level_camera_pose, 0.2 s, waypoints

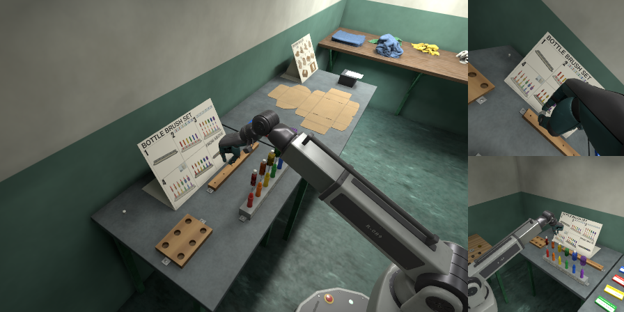R 19 661 716, 0 100 0, -89 0 46, 0, tips 15 39 122, 16 62 122, 7 32 71, -8 29 64, -17 31 56. Base. Camera 874, 4 66 75, 100 -6 0
R505665429500600500411500546000t500500500i500500500m500500500r500500500l500500500 B500500500

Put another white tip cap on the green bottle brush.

R527658439501600500411500546000t501508497i501493498r500500499l501499502
